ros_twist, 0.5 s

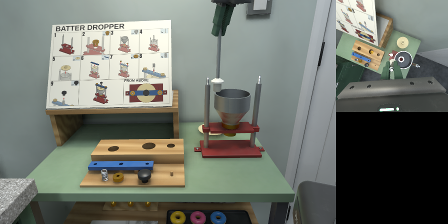R 368 -356 377, 27 -24 -93, -67 -75 0, 9. Camera 246 261 392, 38 -85 -36, -92 -40 -4

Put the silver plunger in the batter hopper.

twist: {linear: {x: -0.070, y: -0.087, z: -0.064}, angular: {x: 0.01, y: 0.00, z: -0.21}}
gripper: {position: 0.000}
